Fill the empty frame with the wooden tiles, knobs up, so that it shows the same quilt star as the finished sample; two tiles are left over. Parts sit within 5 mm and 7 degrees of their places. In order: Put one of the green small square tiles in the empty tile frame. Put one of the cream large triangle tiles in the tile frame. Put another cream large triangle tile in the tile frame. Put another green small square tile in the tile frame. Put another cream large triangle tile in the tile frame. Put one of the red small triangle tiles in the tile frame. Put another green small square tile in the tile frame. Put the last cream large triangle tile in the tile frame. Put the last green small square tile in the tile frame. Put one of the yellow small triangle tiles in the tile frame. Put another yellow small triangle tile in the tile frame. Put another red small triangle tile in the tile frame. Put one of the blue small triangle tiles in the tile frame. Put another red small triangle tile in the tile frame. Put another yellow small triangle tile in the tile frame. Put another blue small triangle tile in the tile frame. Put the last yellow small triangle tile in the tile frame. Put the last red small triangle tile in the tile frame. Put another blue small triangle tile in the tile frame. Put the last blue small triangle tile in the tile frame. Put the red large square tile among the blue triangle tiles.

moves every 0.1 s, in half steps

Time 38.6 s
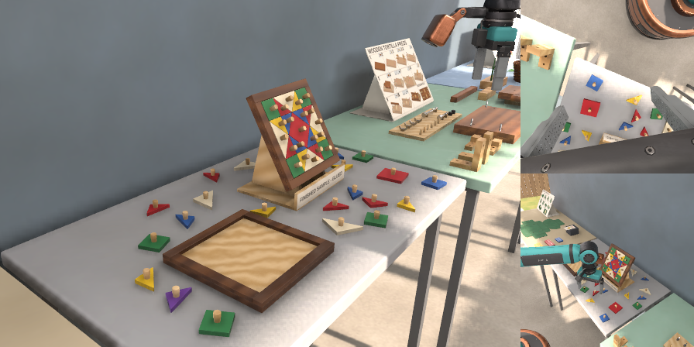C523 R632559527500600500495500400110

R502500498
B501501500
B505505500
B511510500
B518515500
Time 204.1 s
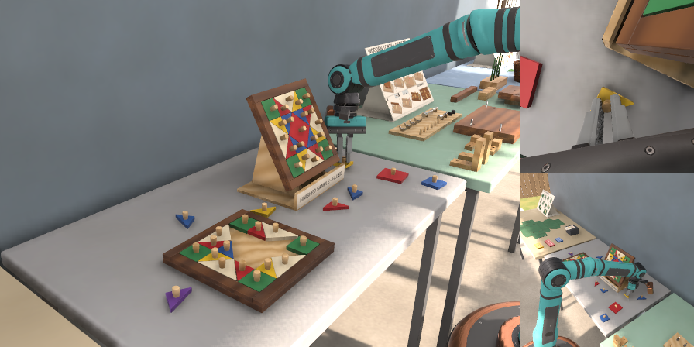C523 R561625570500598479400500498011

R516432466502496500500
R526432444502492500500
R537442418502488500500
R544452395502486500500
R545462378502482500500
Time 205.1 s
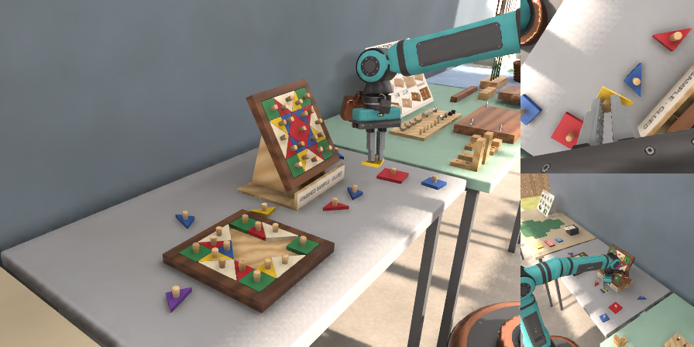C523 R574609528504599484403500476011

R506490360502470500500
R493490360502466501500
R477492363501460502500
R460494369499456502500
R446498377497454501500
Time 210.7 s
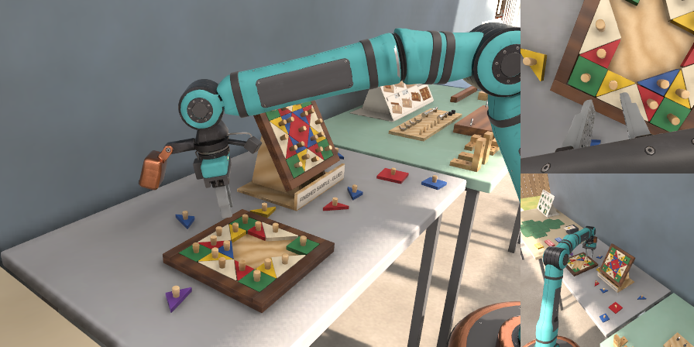C523 R482615472517599500500500400034

R415498561500516518500
R408514563501518520500
R413526561503518518500
R422534554503516518500
R440532542501512514500
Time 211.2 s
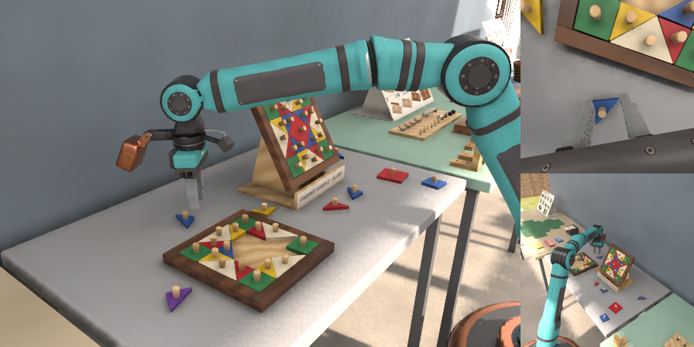C523 R464618485505600499488500401034

R458528531501508510500
R475516520501504506500
hold
hold
R502500500500500502500
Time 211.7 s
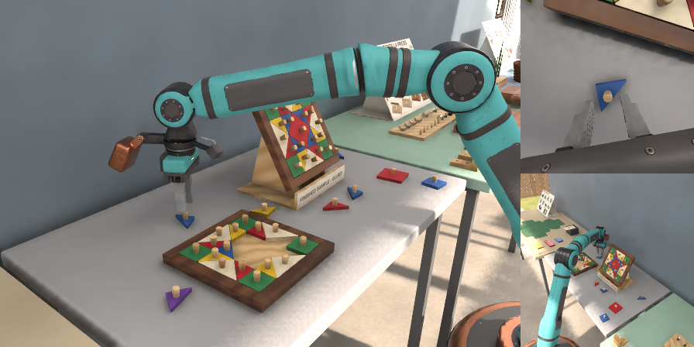C523 R457622489501600500484500401034

hold
hold
R502510500
R502522500
R502530500
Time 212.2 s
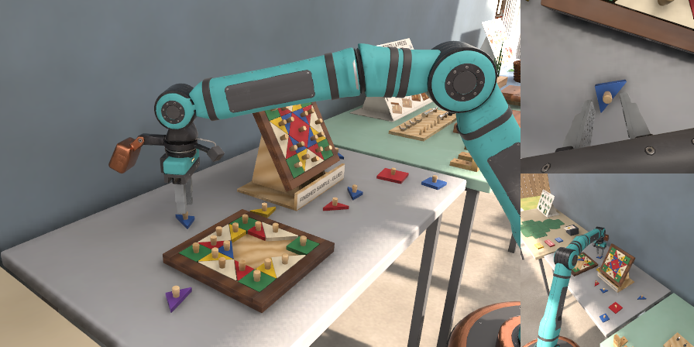C523 R458623489500600500484500401034

R502530500
R500524500
R500516500
R502510500
hold
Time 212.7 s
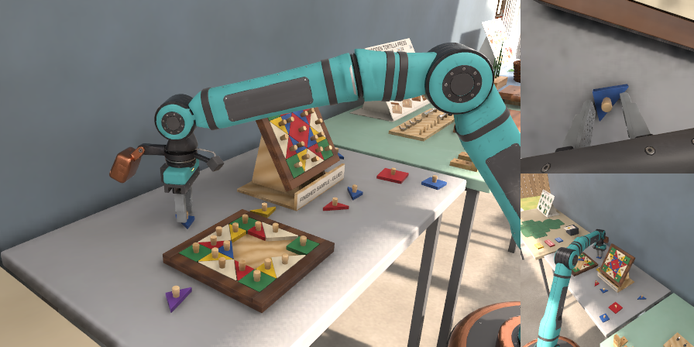C523 R457628489500600500484500401034

hold
R502498502500500500466
hold
hold
R502498500
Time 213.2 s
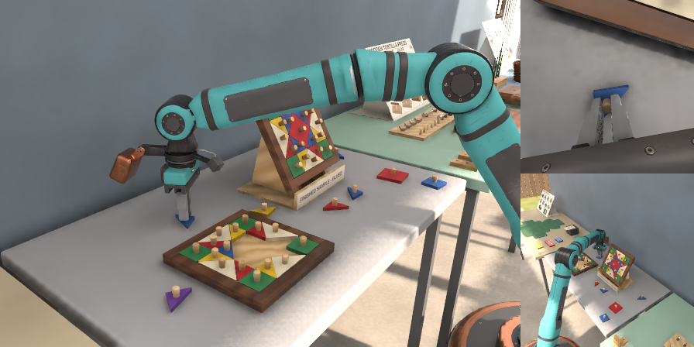C523 R457629489500600500484500401011

R502496500
R502486500
R502472500
R506452497500496500500
R511438494500492500500
R522434486500482502500
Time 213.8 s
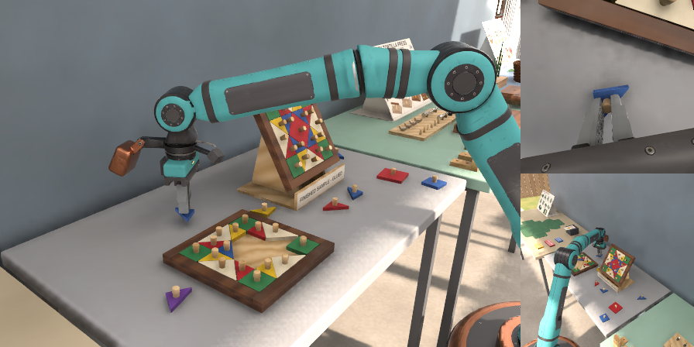C523 R458623488500600500486500401011

R533440479500474500500
R543456471500464500500
R552468466500458500500
R557480463498452500500
R560490463498450500500
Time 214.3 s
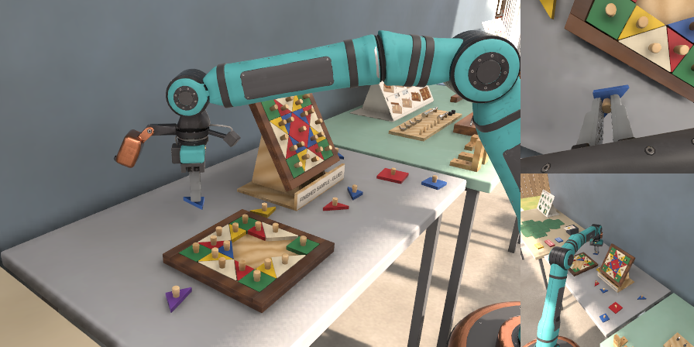C523 R466614482500600500511500401011

R559496460498450500500
R558498460500450500500
R558498460500450500500
R560498462500450500500
R560500463500452500500
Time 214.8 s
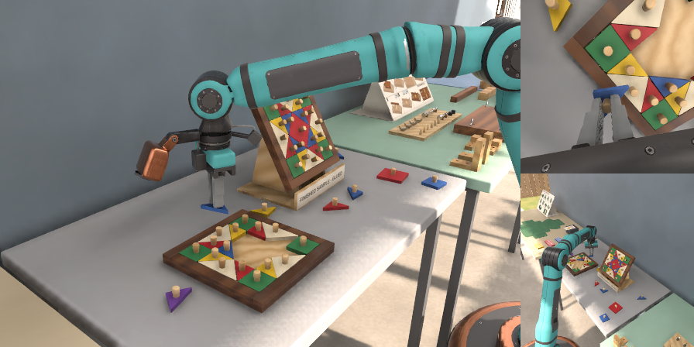C523 R478613474500600500546500411011

R559502461500452500500
R559506461498452499500
R557510462498452499500
R552514465498456499500
R546514469500462500500
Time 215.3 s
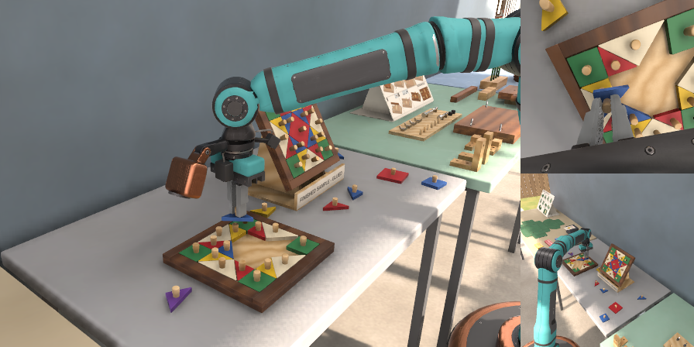C523 R489615466500600500574500432011

R534512477500472500500
R523508487500482500500
R512504493498490501500
hold
R504498499
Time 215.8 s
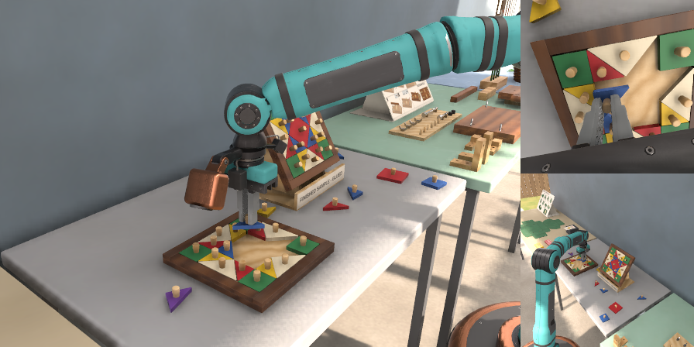C523 R494617463500600500582500443011

R503498501500500500500
hold
hold
R503510501
R503522501
R503534501
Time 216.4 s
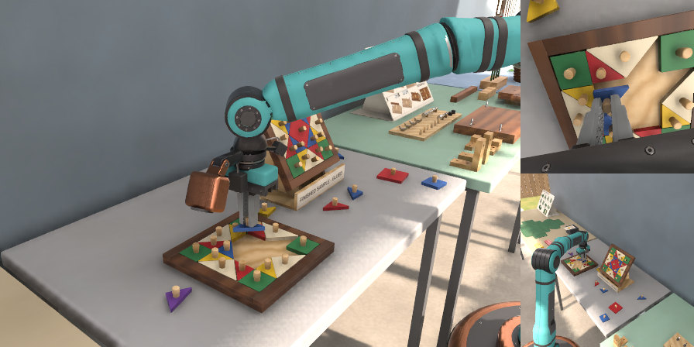C523 R494619463500600500583500443011

R503536501
R502530503
R502522506
R502514506
R501510504
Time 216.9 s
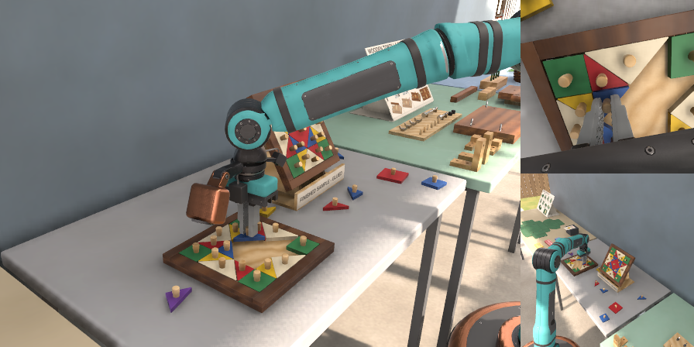C523 R494625464500600500582500443011

R501506502
hold
hold
hold
R503500501500500500511
hold
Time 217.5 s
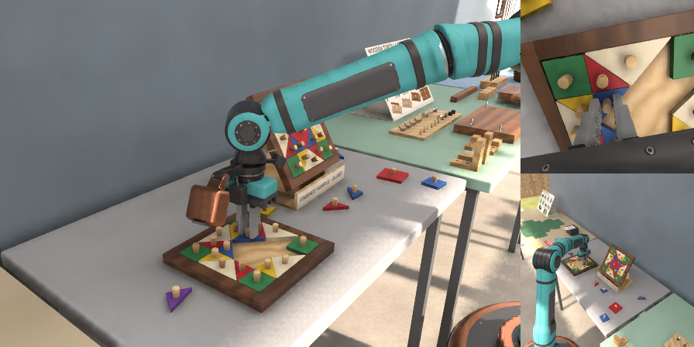C523 R494625464500600500583500443022

hold
hold
R503486501
R503466501
R503450505500500500512
R503448512500502500500
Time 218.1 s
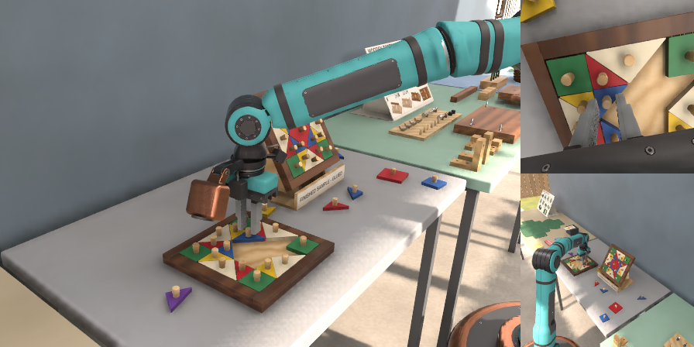C523 R494621464500600500583500444032

R508456529502506499500
R512466550503510498500
R520474574505514497500
R525482593506518495500
R528496607508522494500
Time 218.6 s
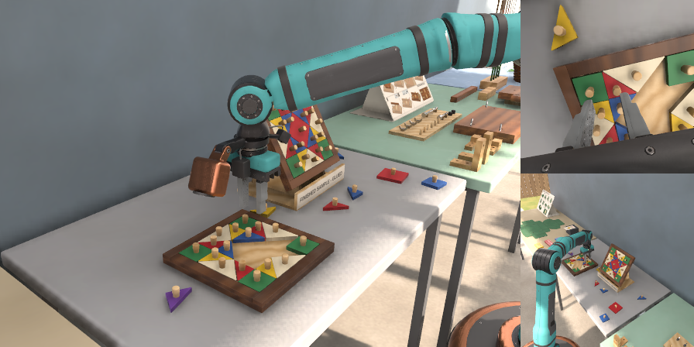C523 R496614475502600502578500438034

R530512611508524494500
R529526607508522493500
R526534596506520495500
R521534575506516494500
R515528553
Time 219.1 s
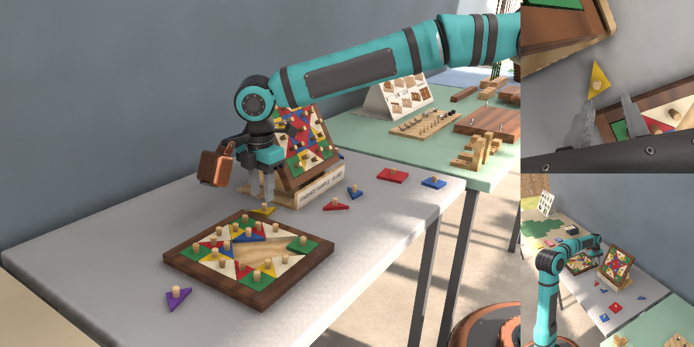C523 R502619496507600505568499426034

R509518532504506498500
hold
R503504505
R503502500500500500500
R503500500
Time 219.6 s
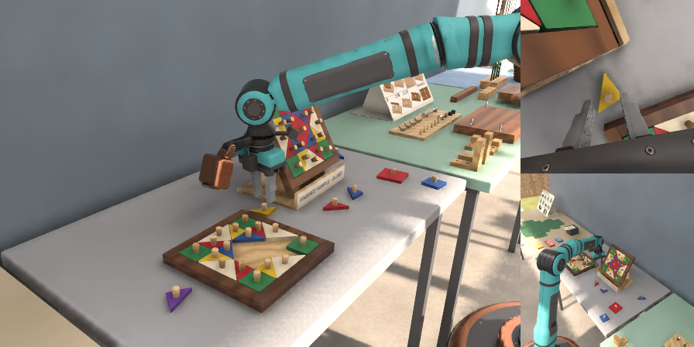C523 R503622500508599507566500424034

hold
R502500501
R503510500
R503522500
R503532500
R503532500
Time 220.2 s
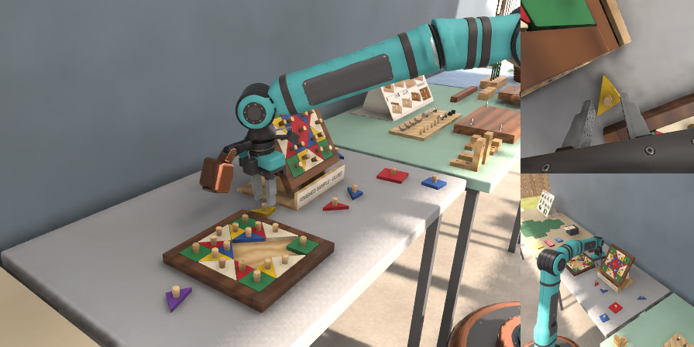C523 R503625500508599507566500425034

R500526500
R500518500
hold
R503504500
R503500500
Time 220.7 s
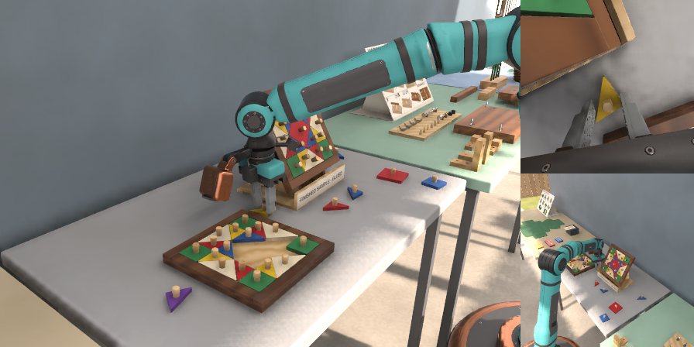C523 R503628500508599507566500425034

R503500500500500500466
hold
hold
hold
R502492501
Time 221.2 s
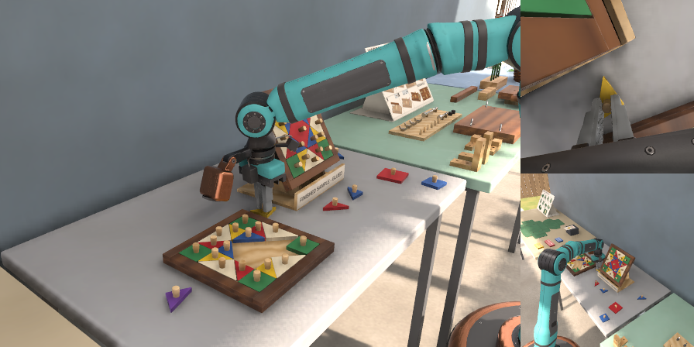C523 R503629500508599507566500425011

R502480501
R502462494
R505444485500502500500
R510436467500504500500
R513438445500508500500
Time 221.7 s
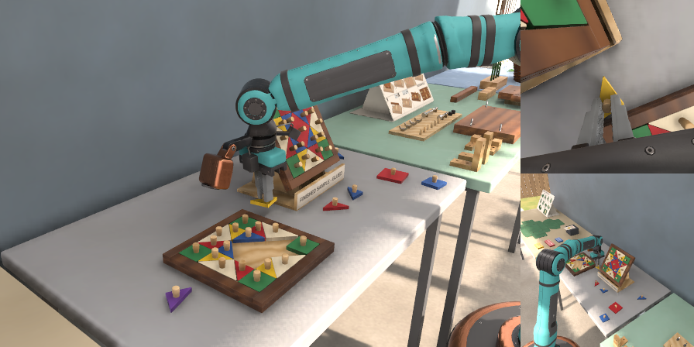C523 R503620497508599506565500424011

R520450420500512500500
R524462398500514500500
R527480381500516500500
R530494375500518500500
R528506379500518500500
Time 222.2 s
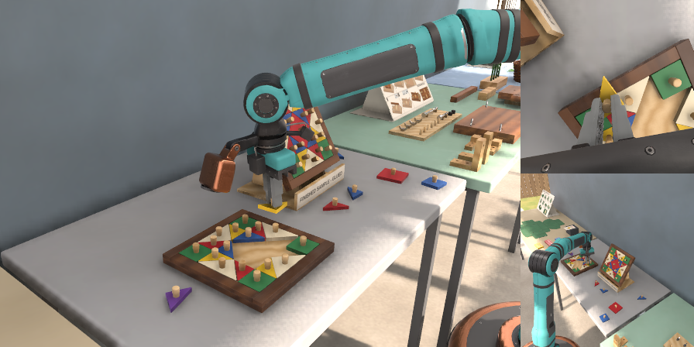C523 R508614475509599506556500417011

R524514393497516501500
R521514416497512501500
R516512439
R510506464500504500500
R506504482
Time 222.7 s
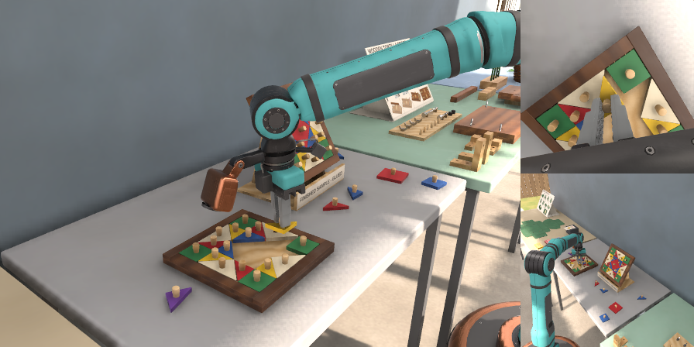C523 R511617460509599505550500413011

hold
R503500499
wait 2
R502510501
R502522501
R502534501
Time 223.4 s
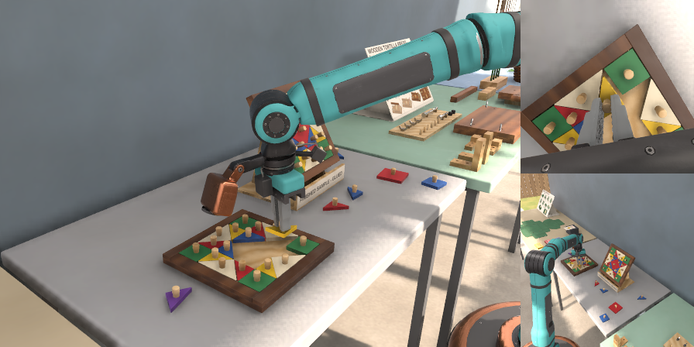C523 R511619460509599505550500413011

R504536500
R506530501
R509522505
R509514505
R507512504
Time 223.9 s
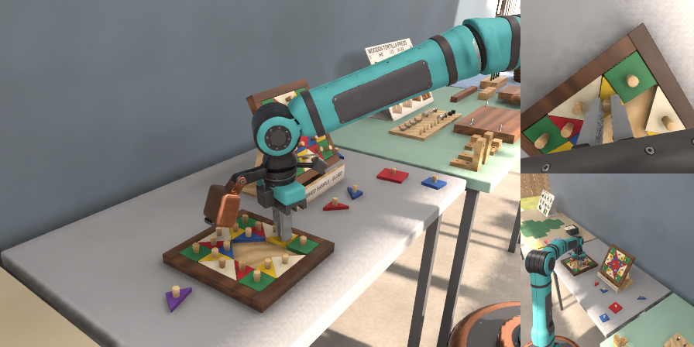C523 R512624460509599505550500413011

hold
hold
hold
R502500501499500502510
hold
hold
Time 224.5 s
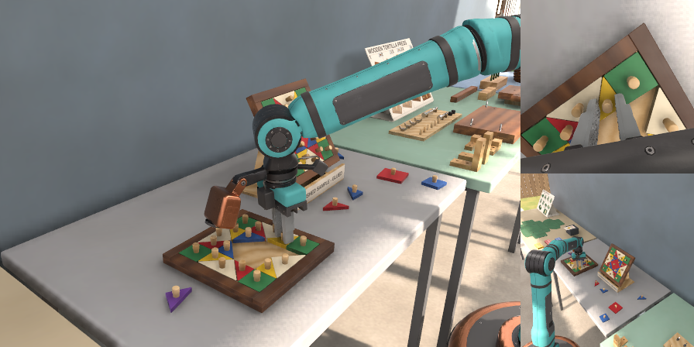C523 R512625460509599505550500413021

hold
R503494499
R503478499
R502458501500500500512
R507448508
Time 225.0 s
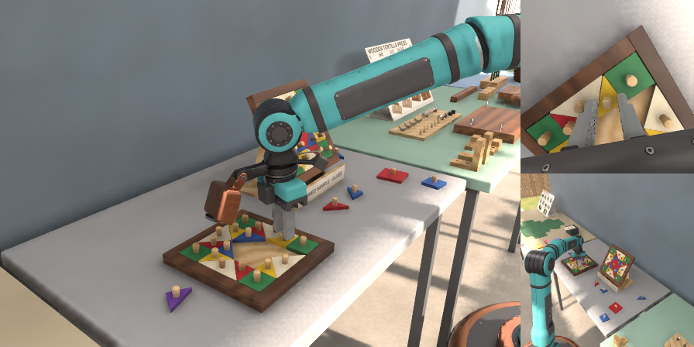C523 R512621460509599505550500413033

R513450517
R527460534499500502500
R538468551
R551478572498500503500
R562484586497500505500
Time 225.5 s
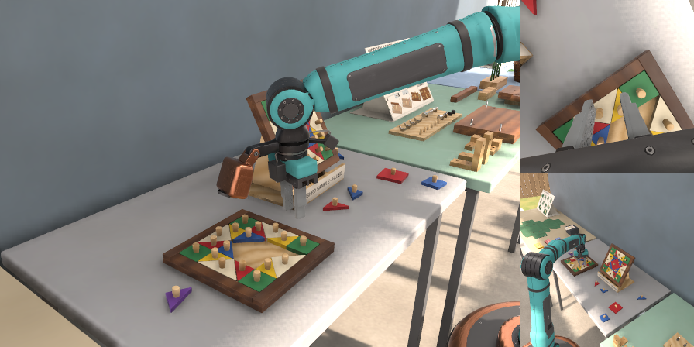C523 R519614470508600504550500413033

R568490596497498505500
R571494598497498505500
R571502598497498505500
R573510598497498505500
R571520597497498505500
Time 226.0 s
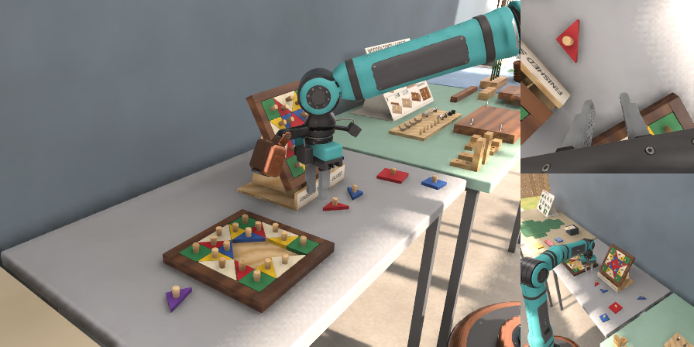C523 R533614490503600501551499414033

R569528596499500506500
R562532588500500504500
R555532575500500504500
R540528554
R527522537
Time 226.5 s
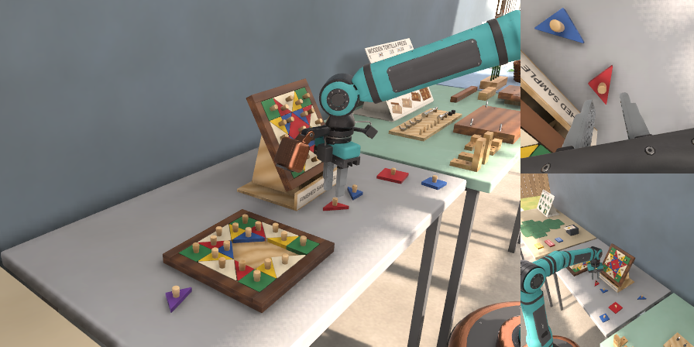C523 R544620506500600500551500414033

R514514520
hold
R503500502500500500500
hold
hold
R503512499
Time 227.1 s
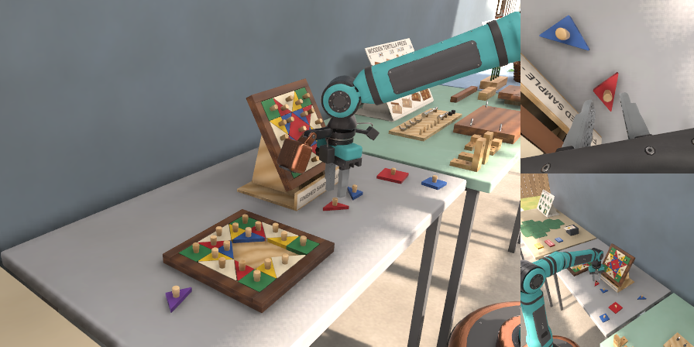C523 R545622508500600500551500414033

R501524498
R501534498
R501532498
R503526499
R503518499
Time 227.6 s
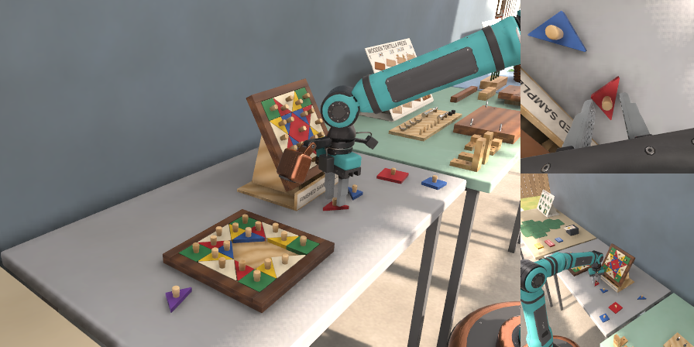C523 R545628508500600500551500414033

hold
hold
hold
R501500498500500500466
hold
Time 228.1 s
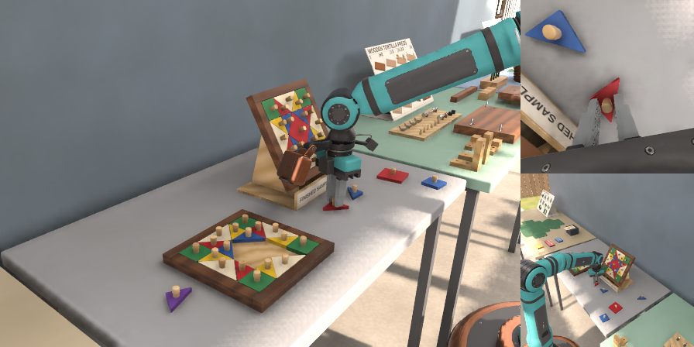C523 R545629507500600500551500414012

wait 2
R502498501
R502486501
R501472498
R496452491
R490440478
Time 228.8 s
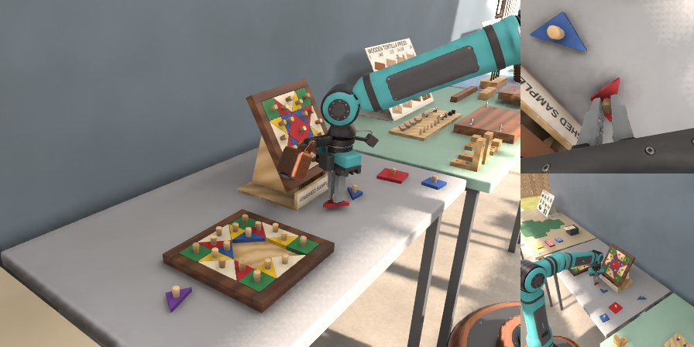C523 R545625507500600500551500414011

R477436456
R467444434
R451456410
R443470393500502500500
R435482382
